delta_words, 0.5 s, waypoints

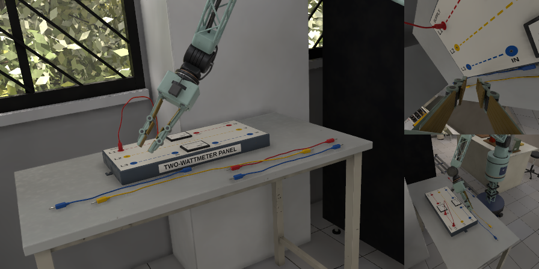R -214 402 1240, -56 73 -40, 83 49 -28, 30. Camera 521, -3 30 95, 100 9 0

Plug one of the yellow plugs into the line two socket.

R left 20 down 24 near 67 tipnear 25 cw 23 tipright 6
